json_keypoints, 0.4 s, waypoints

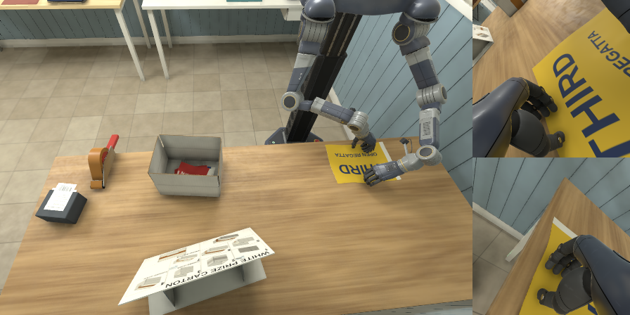R 374 99 816, 0 0 -100, -1 100 0, 31, tips 15 24 125, 21 70 125, 4 70 125, -13 71 122, -27 72 110. L 556 100 815, 0 0 -100, 0 100 0, 31, tips 15 -24 124, 21 -70 125, 4 -70 125, -13 -70 122, -28 -72 109. Base. Camera 1020 -593 1745, -54 5 -84, 5 100 3
{"right": {"points": [373.2, 99.5, 935.7, 373.9, 73.4, 815.8, 373.6, 124.8, 815.6], "thumb": [15.1, 23.5, 124.5], "index": [21.3, 69.9, 125.1], "middle": [3.8, 69.9, 125.5], "ring": [-12.8, 70.6, 121.7], "little": [-27.4, 71.9, 109.5]}, "left": {"points": [555.7, 100.0, 935.2, 556.1, 125.5, 815.1, 556.2, 74.2, 815.2], "thumb": [14.6, -23.5, 124.2], "index": [21.0, -69.6, 125.3], "middle": [3.9, -70.0, 125.0], "ring": [-13.0, -70.1, 121.9], "little": [-27.7, -72.4, 108.9]}, "base": [0.0, 0.0, 0.000]}

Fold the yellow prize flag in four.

{"right": {"points": [373.4, 99.1, 934.2, 374.0, 79.0, 814.3, 373.8, 118.6, 814.2], "thumb": [15.1, 29.5, 124.5], "index": [21.3, 65.9, 125.1], "middle": [3.8, 63.0, 125.5], "ring": [-12.8, 64.5, 121.7], "little": [-27.5, 65.8, 109.6]}, "left": {"points": [555.3, 100.1, 932.6, 555.6, 120.6, 812.7, 555.7, 79.7, 812.6], "thumb": [14.6, -28.4, 124.2], "index": [21.0, -64.5, 125.3], "middle": [3.9, -65.9, 125.0], "ring": [-13.0, -62.8, 121.9], "little": [-27.8, -66.4, 108.9]}, "base": [-0.1, 0.0, 0.000]}
